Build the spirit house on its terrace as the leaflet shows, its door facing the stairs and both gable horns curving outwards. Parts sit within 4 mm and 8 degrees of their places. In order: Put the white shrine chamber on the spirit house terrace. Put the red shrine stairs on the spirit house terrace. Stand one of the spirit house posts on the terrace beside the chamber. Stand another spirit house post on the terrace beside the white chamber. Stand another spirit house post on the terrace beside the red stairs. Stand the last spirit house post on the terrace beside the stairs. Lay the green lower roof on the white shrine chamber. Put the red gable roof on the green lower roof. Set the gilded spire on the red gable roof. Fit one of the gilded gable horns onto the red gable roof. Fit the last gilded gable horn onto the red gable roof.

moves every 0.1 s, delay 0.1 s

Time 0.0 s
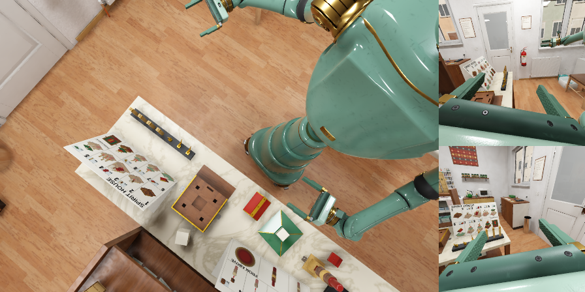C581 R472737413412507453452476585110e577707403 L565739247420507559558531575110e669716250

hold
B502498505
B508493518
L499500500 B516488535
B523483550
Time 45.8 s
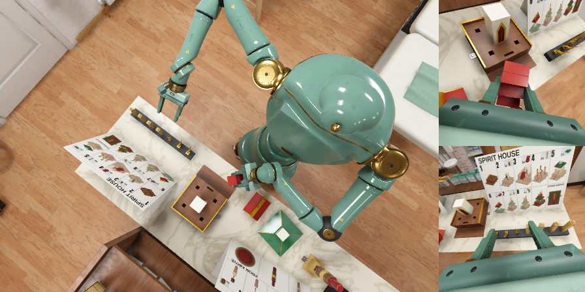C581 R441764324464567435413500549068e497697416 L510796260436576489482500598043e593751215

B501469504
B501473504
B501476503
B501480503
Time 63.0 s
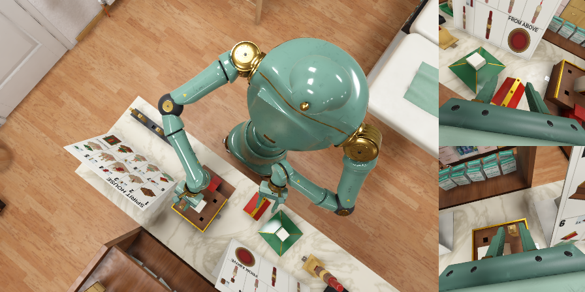C581 R456790232461577449421500561030e451727326 L545792226477567429405500531057e620771232

R488481547502500499500
R486488553503500498506
R485493554503500498500
R485495553503501498500e489490553
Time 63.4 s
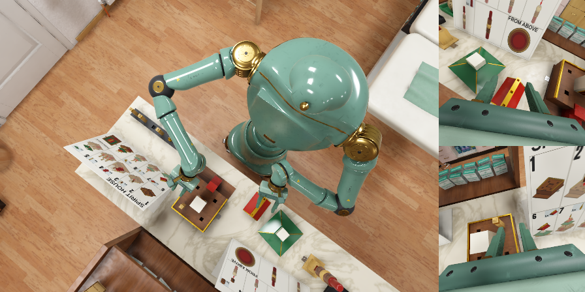C581 R450782255463579452421500561036e443721347 L545792227477567429405500531057e620771232

R484497553503501498500e494491551
R484500554503500498500e498493554
R483501555503500498500
R483502554503500497500
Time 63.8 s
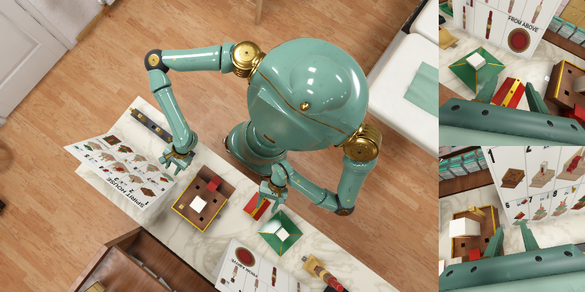C581 R444781274465582454421500561036e443718370 L545792226477567429405500531057e620771232

R483504553503500498500
R482506554503500498500
R482508554503500498500
R482509552503501498500
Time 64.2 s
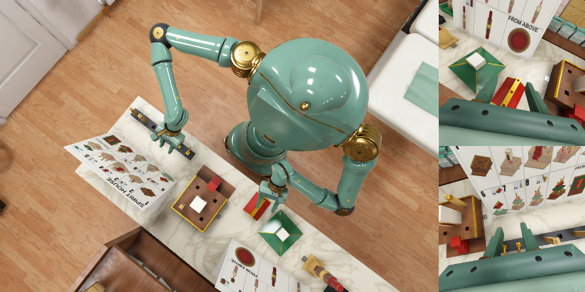C581 R436783300468585458421500561036e449718393 L545792227477567429405500531057e620771232

R482512548503501498500
R482516543502500499500
R485518532
R490518518501500500500
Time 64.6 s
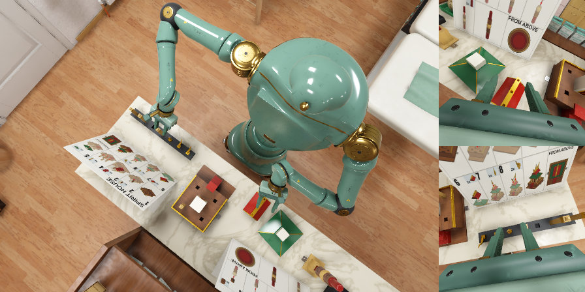C581 R430789317469586460421500561036e458716407 L545792227477567429405500531057e620771232

R495514507
hold
hold
R500499500
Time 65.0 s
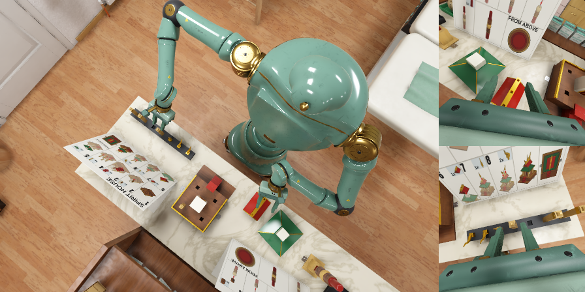C581 R428793320469587461421500561036e458717407 L545792226477567429405500531057e620771232

hold
hold
hold
hold
R498509497500500499500
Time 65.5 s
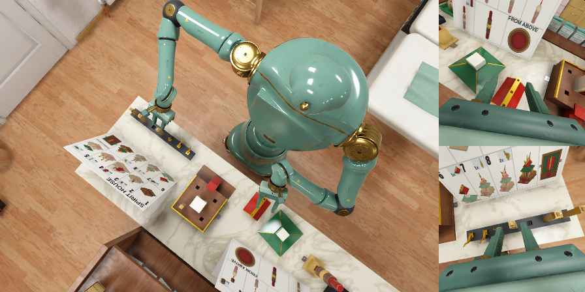C581 R428794320469587461421500561036e458717407 L545792227477567429405500531057e620771232

R496519494
R495524493501500499500
R496523494
R498517496
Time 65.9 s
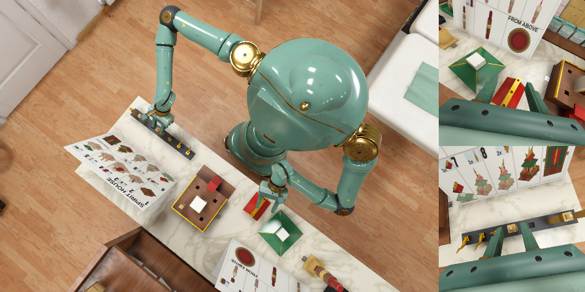C581 R426803317471588462421500561036e453719401 L545792226477567429405500531057e620771232

R499511498
R499505499
hold
R500499500
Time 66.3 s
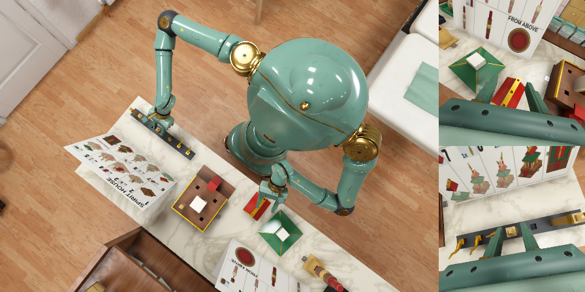C581 R425806317470588462421500561036e452720399 L545792227477567429405500531057e620771232

R501500501500499500464
hold
R500500500500500500500
hold
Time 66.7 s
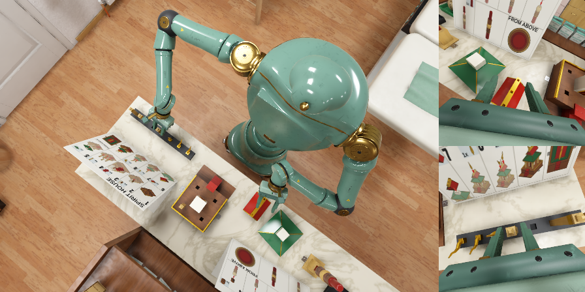C581 R425806317471588461421500561036e452720399 L545792227477567429405500531057e620771232

R500499500
hold
hold
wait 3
R500493500
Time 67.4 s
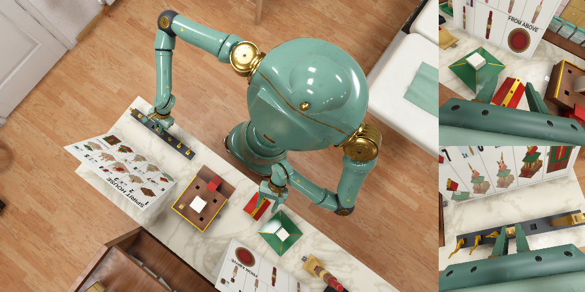C581 R425806317471588461421500561015e452720399 L545792227477567429405500531057e620771232

R500487500
R501484500
R500482499
R496476494
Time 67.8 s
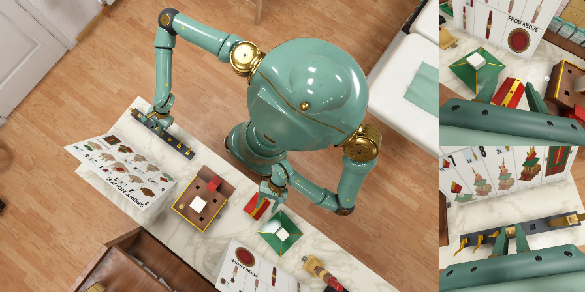C581 R425799317471588462421500561015e454718401 L545792227477567429405500531057e620771232

R493468487
R492461480
R492457473500500501500
R494457467e487493478
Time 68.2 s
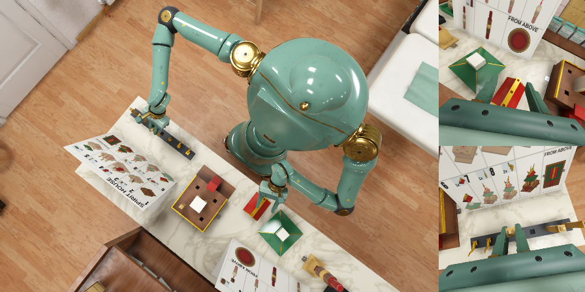C581 R422786310471588461421500561015e452717399 L545792227477567429405500531057e620771232

R496459464e486490472
R499462461
R502465459
R505467457
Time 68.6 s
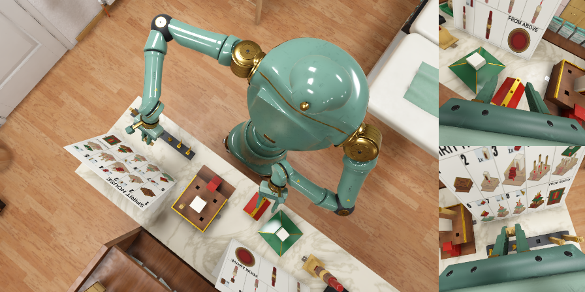C581 R421767292470587462421500561015e446713385 L545792227477567429405500531057e620771232

R508470455
R511474453
R513477452499500501500
R516481452
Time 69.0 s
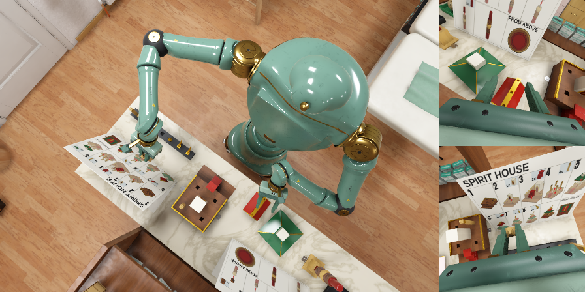C581 R424757274470587462421500561015e442708366 L545792227477567429405500531057e620771232

R519486452e502488451
R522491452
R525495452
R528501453
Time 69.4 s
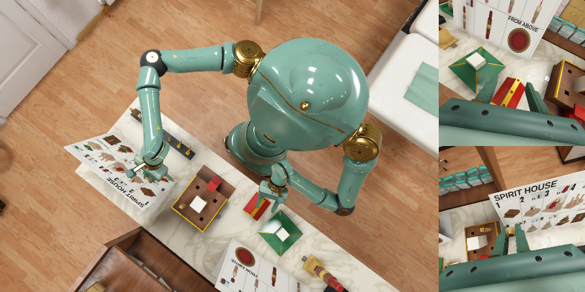C581 R434752251470587462421499561015e444704344 L545792227477567429405500531057e620771232

R529505454
R531511457
R533516460
R534521464
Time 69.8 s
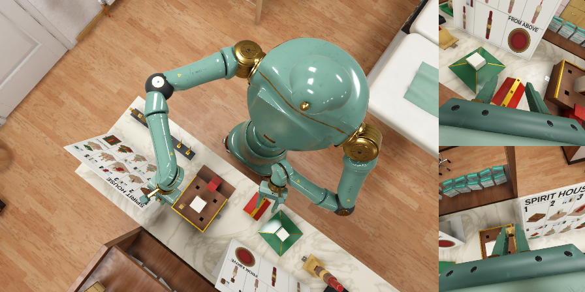C581 R447757232470587462421499561015e451706324 L545792226477567429405500531057e620771232

R534525467
R534529471
R534533475
R533538480499500501500
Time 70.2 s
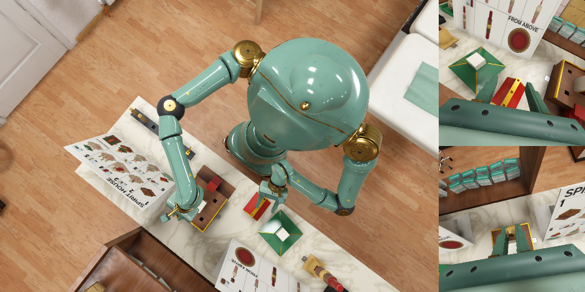C581 R460767220469587462421499561015e460712310 L545792226477567429405500531057e620771232

R532541484
R528541489499500500500
R522538494
R514531499
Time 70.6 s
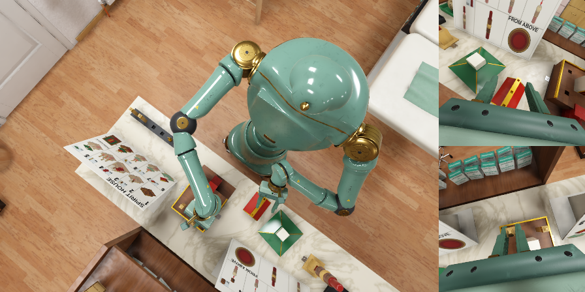C581 R474786213469587461421499561015e468723302 L545792226477567429405500531057e620771232

R507522501
R503511501
R501503501
hold
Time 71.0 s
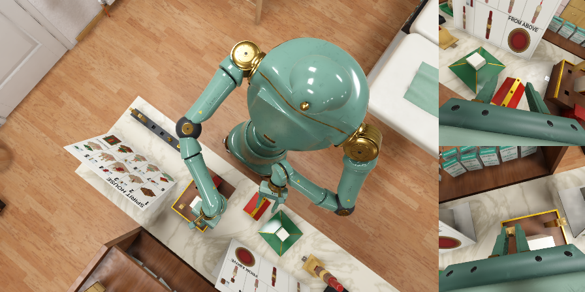C581 R476791213469586461421500561015e470726302 L545792226477567429405500531057e620771232

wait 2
R500501501
R500503501501500499500
R500504501
R500504501501500499500
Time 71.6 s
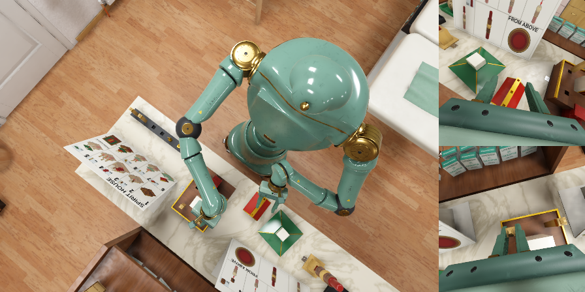C581 R475792213470587461421500561015e470727302 L545792226477567429405500531057e620771232

R500504501501500499500
R501504501
R501505501
R500505501
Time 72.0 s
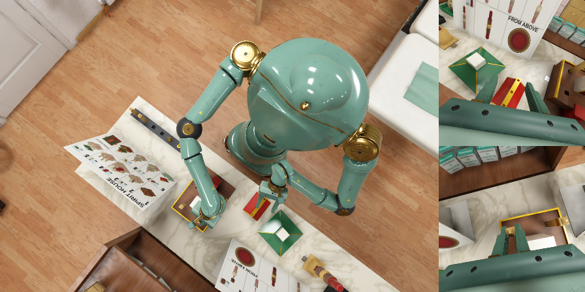C581 R476794214471588462421500561015e470728302 L545792226477567429405500531057e620771232

R500505501
R500505501
R500505501
R500505501
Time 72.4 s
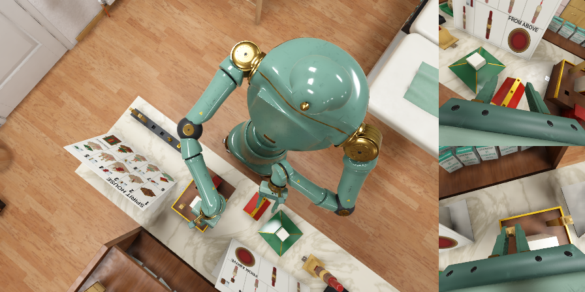C581 R476797213471588462421500561015e471729302 L545792226477567429405500531057e620771232

R500505501
R500505501
R500505501
R500504501
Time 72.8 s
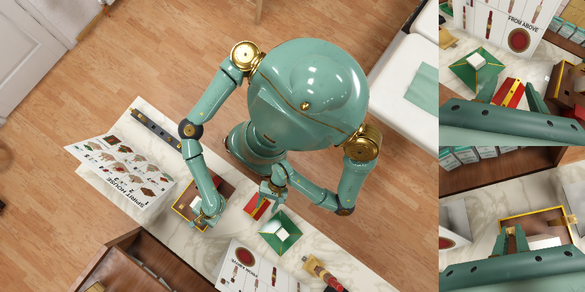C581 R476799213471588462421500561015e471731302 L545792226477567429405500531057e620771232

R500504501
R500505501
R500504501
hold
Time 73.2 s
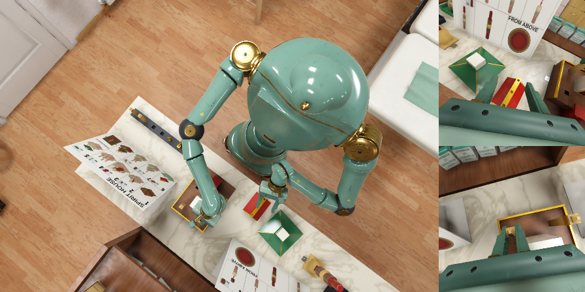C581 R476800213470587461421500561015e472732301 L545792227477567429405500531057e620771232

hold
R500500500500500500500
hold
hold
hold
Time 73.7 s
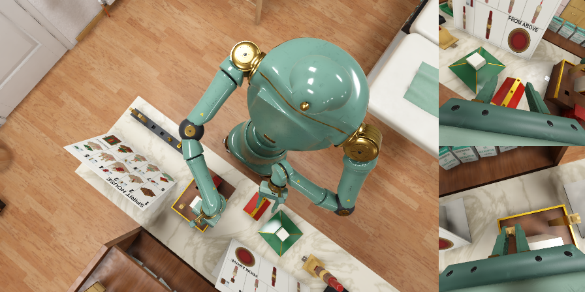C581 R476800213470587462421500561015e472731301 L545792227477567429405500531057e620771232

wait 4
R500499500500500500515
hold
hold
R501495502
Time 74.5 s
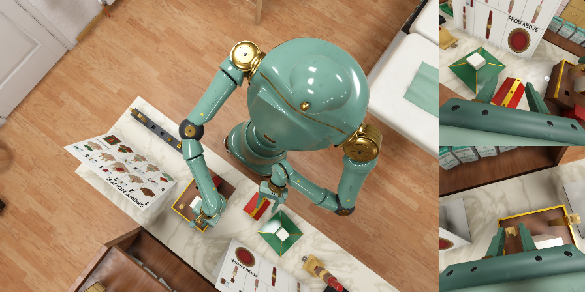C581 R476800213470587462421500561030e472731301 L545792226477567429405500531057e620771232

R503489505501500500500
R504481506
R505475506
R504466506
